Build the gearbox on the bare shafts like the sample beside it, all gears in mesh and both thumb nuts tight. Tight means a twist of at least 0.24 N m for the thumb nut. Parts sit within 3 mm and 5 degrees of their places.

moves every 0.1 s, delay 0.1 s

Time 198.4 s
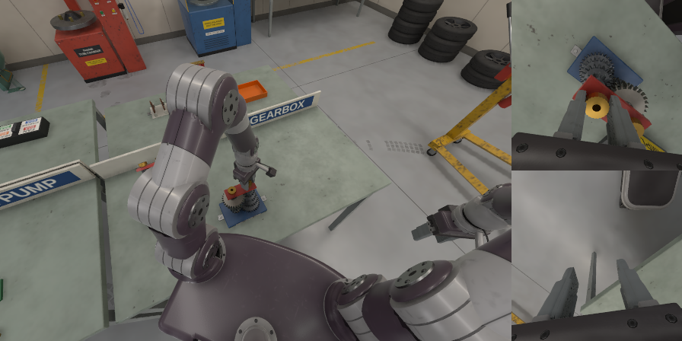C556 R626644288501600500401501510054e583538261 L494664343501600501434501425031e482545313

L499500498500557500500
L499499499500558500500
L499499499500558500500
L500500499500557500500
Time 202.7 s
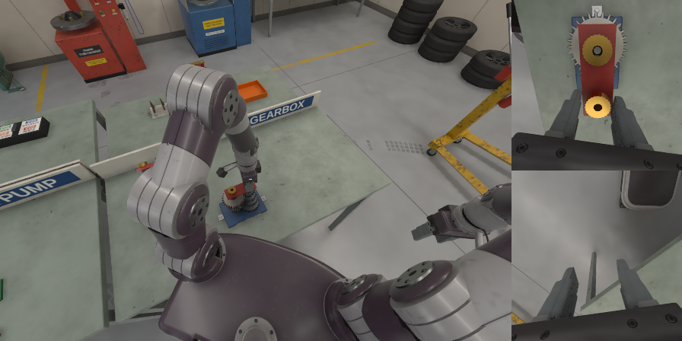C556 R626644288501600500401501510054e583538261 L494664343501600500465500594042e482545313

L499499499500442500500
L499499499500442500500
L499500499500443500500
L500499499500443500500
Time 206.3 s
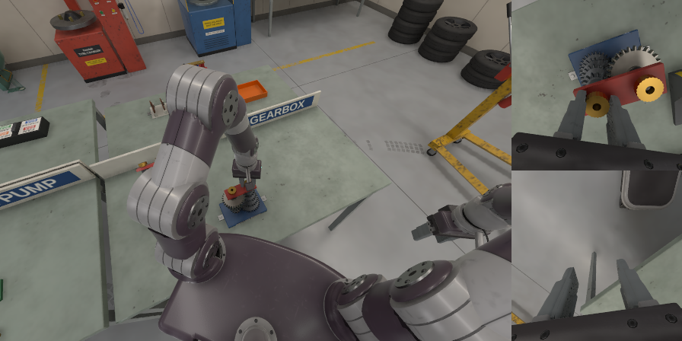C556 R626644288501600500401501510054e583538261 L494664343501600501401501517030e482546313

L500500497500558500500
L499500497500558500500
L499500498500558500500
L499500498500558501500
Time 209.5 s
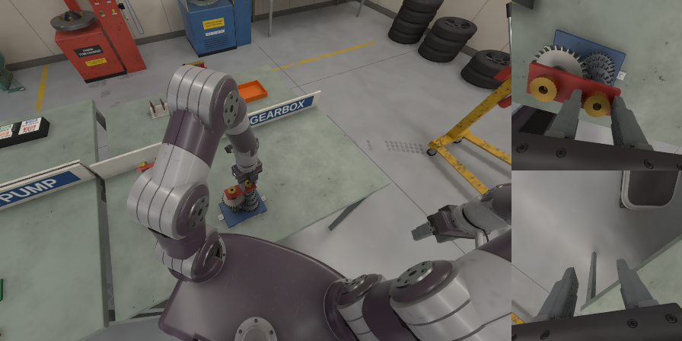C556 R626644288501600500401501510054e583538261 L494664343500600500577500564041e482546313

L499499499500443500500
L499500499500442500500
L499499499500442500500
L499499499500442500500
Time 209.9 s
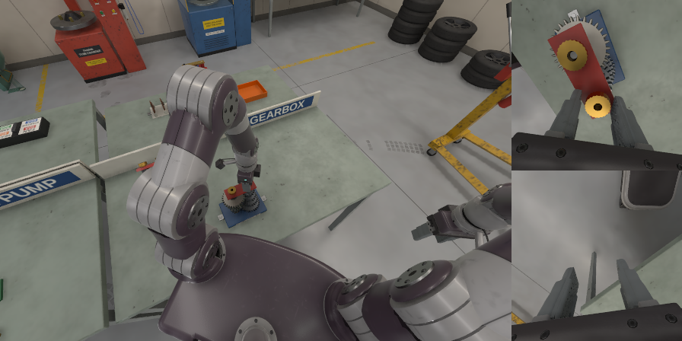C556 R626644288501600500401501510054e582538261 L494664343501600500505500600041e482546313

L499499500500443500500
L499500499500443500500
L499500499500442500500
L500499499500442500500
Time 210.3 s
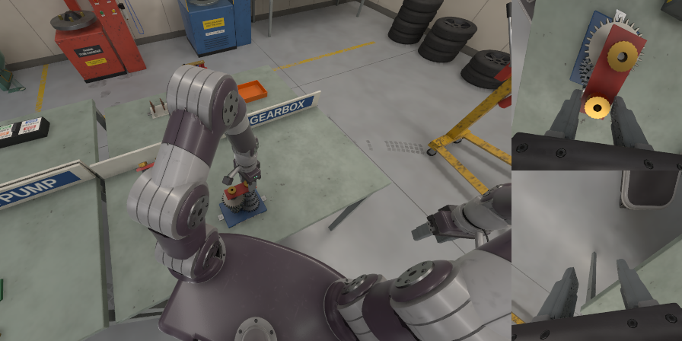C556 R626644288501600500401501510054e583538261 L494664343501600500430500571041e482546313

L500499499500443500500
L499499499500443500500
L499500499500442500500
L499499500500442500500
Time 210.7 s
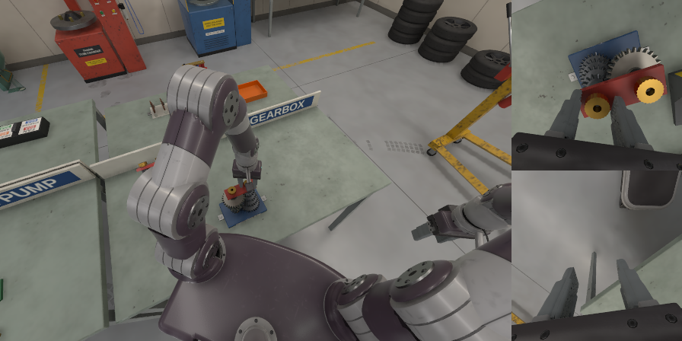C556 R626644288501600500401501510054e582538261 L494664343500600500400500497041e482546313

L499499500500443500500
L499499499500443500500
L499500499500442500500
L499500499500442500500
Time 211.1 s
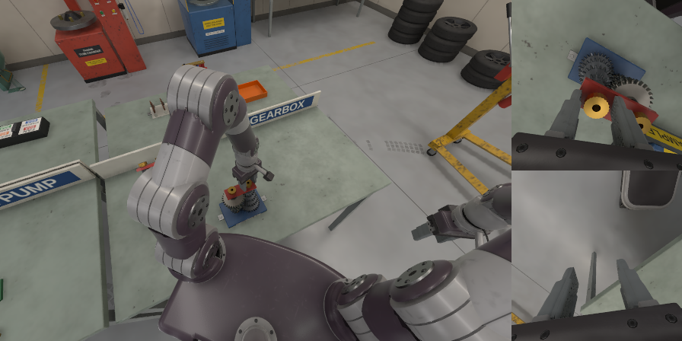C556 R626644288501600500401501510054e583538261 L494664343500600500435500424041e482546313

L499499499501442500500
L499499499501443500500
L499499499500443500500
L499499499500443500500
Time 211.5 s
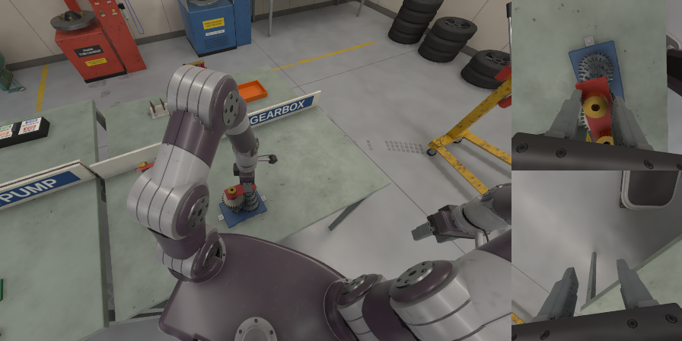C556 R626644288501600500401501510054e582538261 L494664343500600500512500401041e482546313

L499499499500442500500
L500500499500446500500
L499500499500465500500
hold
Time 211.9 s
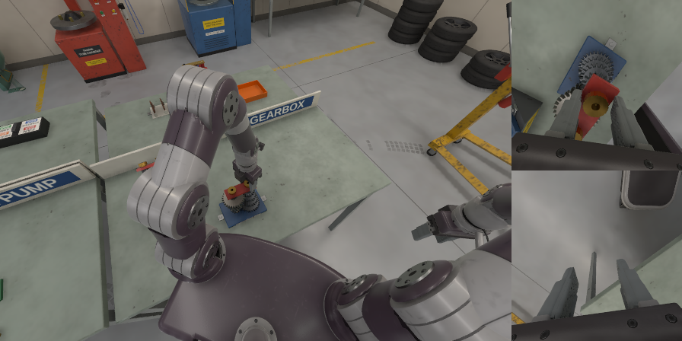C556 R626644288501600500401501510054e583538261 L494664343501600500578499438041e482546313

L499499500
hold
L499499499501504500460
L499499499501523500500
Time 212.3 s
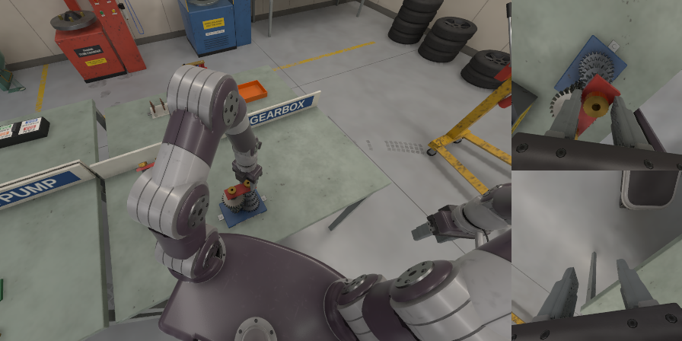C556 R626644288501600500401501510054e583538261 L494664343500600500581500441041e482546313

L499499499500544500500
L500499499500555500500
L500499498500558500500
L500499498500558500500
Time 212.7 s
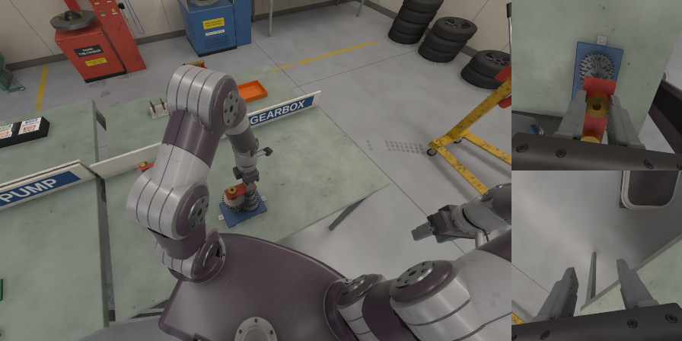C556 R626644288501600500401501510054e583538261 L494664343500600501532500405030e482546313

L500499498500557500500
L501499498500557500500
L501499498500558500500
L500499498500558500500
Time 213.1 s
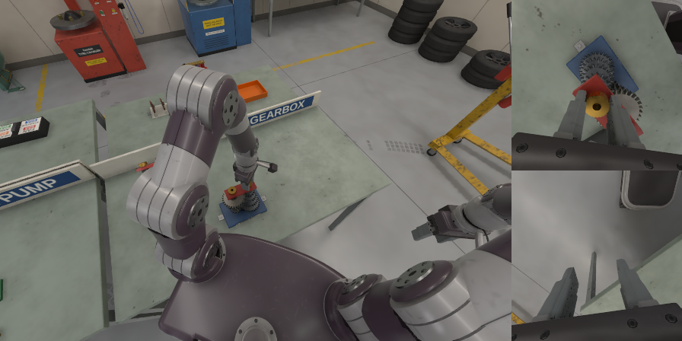C556 R626644288501600500401501510054e583538261 L494664343500600501452501412030e482546313

L500499497500557500500
L500499497500557500500
L500499497500558500500
L500499497500558500500
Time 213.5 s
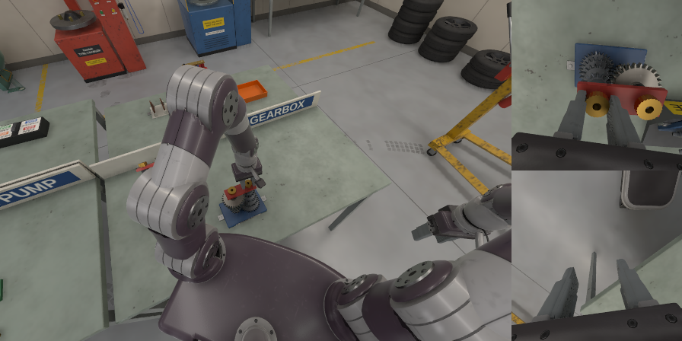C556 R626644288501600500401501510054e583538261 L494665343501600501403501476030e482546313

L500499497500557500500
L500499497500557500500
L499499497500558500500
L499499497500558500500
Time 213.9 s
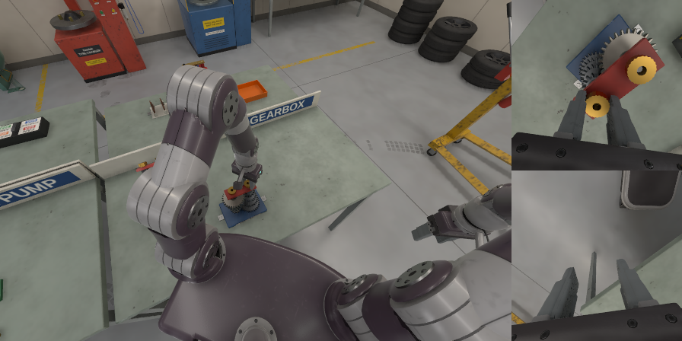C556 R626644288501600500401501510054e582538261 L494665343501600501416500555030e482546313

L499499497500557500500
L499499497500557500500
L499499497500558500500
L499499498500558500500
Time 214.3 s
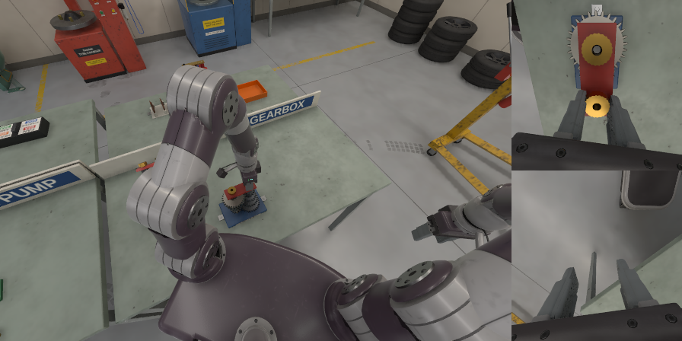C556 R626644288501600500401501510054e582538261 L494665343501600500484500599030e482546313

L499499498500557500500
L499499498500557500500
L499499498500557500500
L499499498500558500500
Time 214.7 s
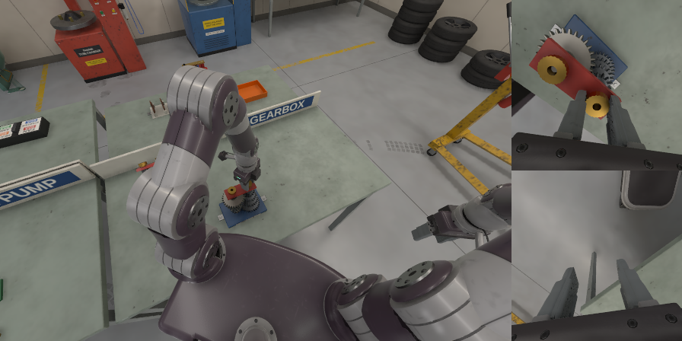C556 R626644288501600500401501510054e582538261 L494665343501600500562499579030e482546313

L499499498500558500500
L499499499500558500500
L499499499500554500500
L499499499500534500500
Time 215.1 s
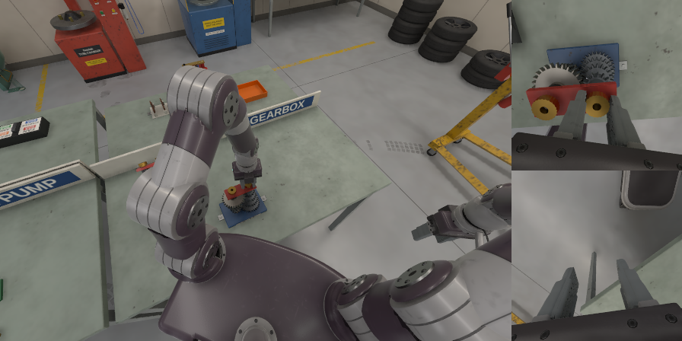C556 R626644288501600500401501510054e583538261 L494665343500600500600500508030e482546313

L500499499500513500500
hold
hold
L500499499500477500511
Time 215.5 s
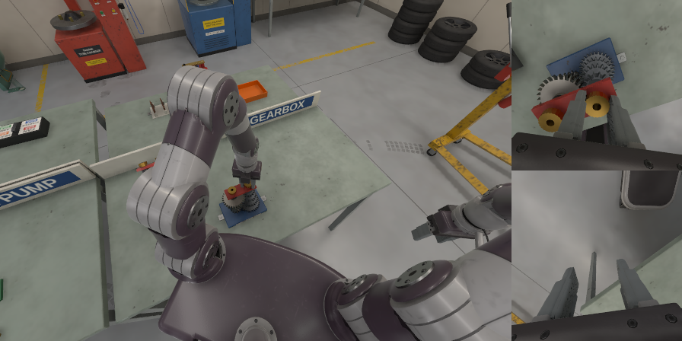C556 R626644288501600500401501510054e583538261 L494665343500600500599500487030e482546313

L500499499500454500500
L500499499500443500500
L499500499500442500500
L499500499500442500500
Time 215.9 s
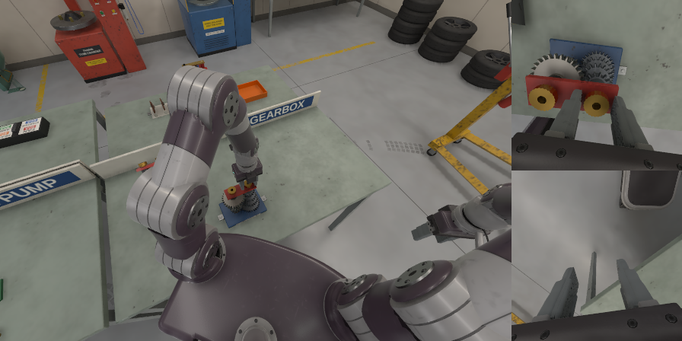C556 R626644288501600500401501510054e582538261 L494665343501600500588499547041e482546313

L499499499500442500500
L499499499500443500500
L499499499500443500500
L499500499500443500500
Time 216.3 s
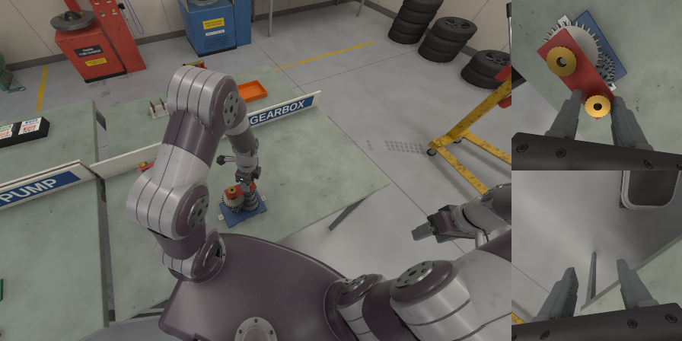C556 R626644288501600500401501510054e583538261 L494665343501600500525500597041e482546313

L499499500500442500500
L499499499500442500500
L499499499500442500500
L499500499500443500500
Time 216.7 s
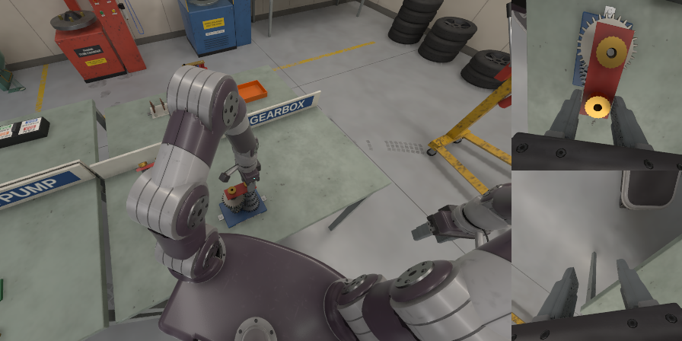C556 R626644288501600500401501510054e583538261 L494665343501600500445500584041e482546313

L499500499500443500500
L499499499500443500500
L499499499500442500500
L499499500500442500500
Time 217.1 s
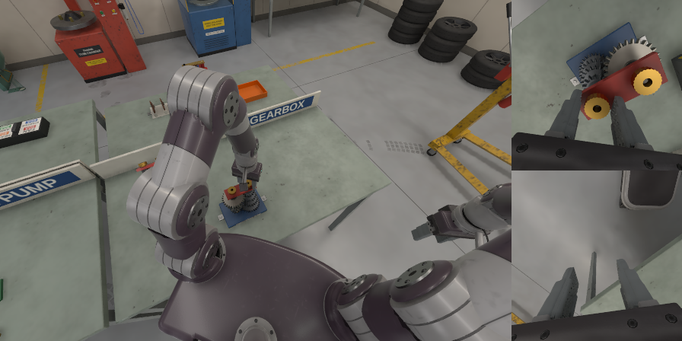C556 R626644288501600500401501510054e582538261 L494665343500600500401500516041e482546313

L500500500500443500500
L500499499500443500500
L499499499500442500500
L499499499500442500500
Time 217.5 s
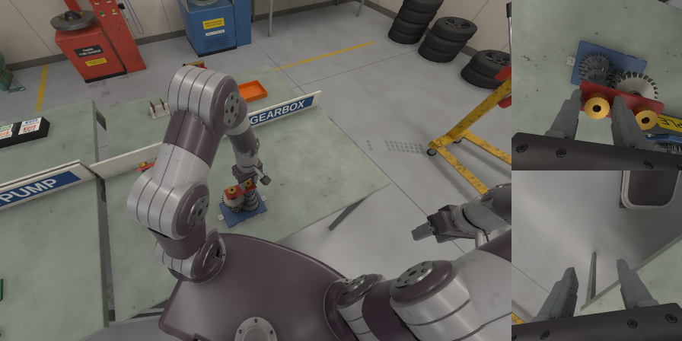C556 R626644288501600500401501510054e582538261 L495665343500600500421500438041e482546313

L499500499500443500500
L499500499501443500500
L499499499501442500500
L499499499500442500500
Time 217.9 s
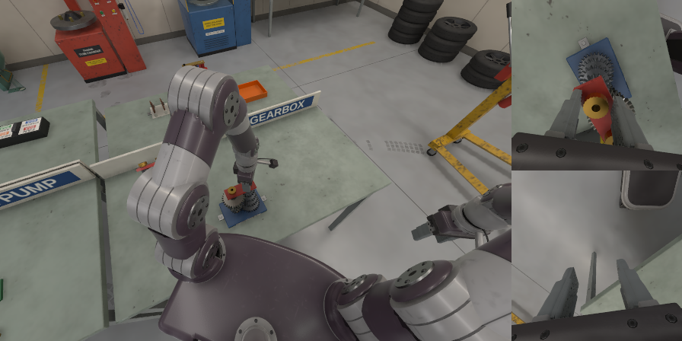C556 R626644288501600500401501510054e583538261 L494665343500600500492500400041e482546313

L499499499500442500500
L499499499500443500500
L499499499501447500500
L499500499501466500500
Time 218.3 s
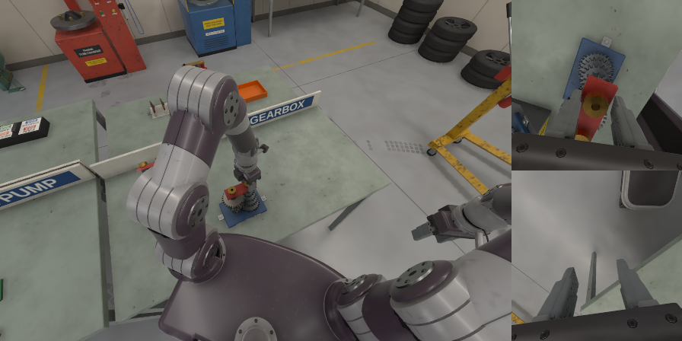C556 R626644288501600500401501510054e582538261 L494665343500600500568500427041e482546313

L499500499500486500500
hold
hold
L500499500500523500460
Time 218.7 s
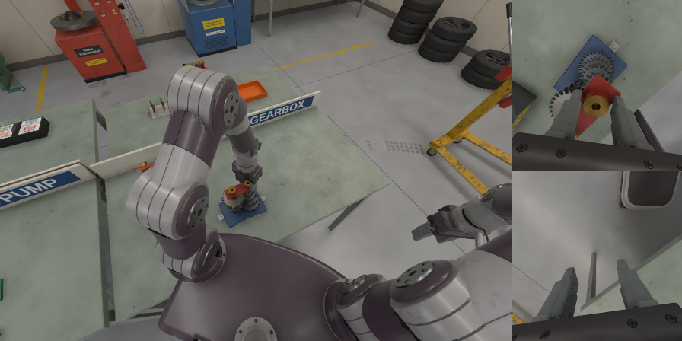C556 R626644288501600500401501510054e582538261 L494665343500600500582500443041e482546313

L500499499500545500500
L499499498500556500500
L499499498500557500500
L499499498500557500500
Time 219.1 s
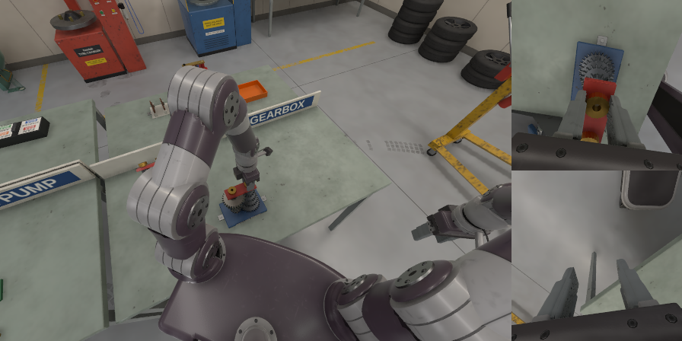C556 R626644288501600500401501510054e583538261 L494665343500600500534500406030e482546313

L499499498500556500500
L499499498500556500500
L499499498500556500500
L499499498500556500500
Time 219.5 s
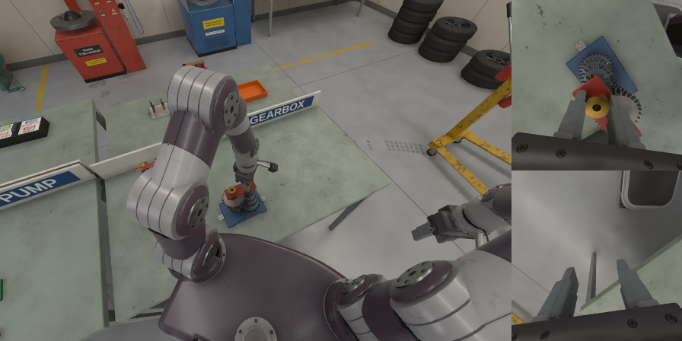C556 R626644288501600500401501510054e582538261 L494665343500600501456501410030e482546313

L500499498499556500500
L500499498499556500500
L500499498499556500500
L500499498500557500500
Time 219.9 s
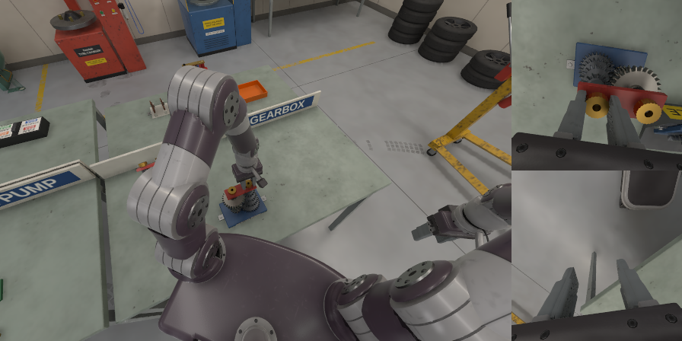C556 R626644288501600500401501510054e583538261 L495665343500600501405501470030e483546313

L500499498500557500500
L500499498500556500500
L500499498500556500500
L500499498500556500500
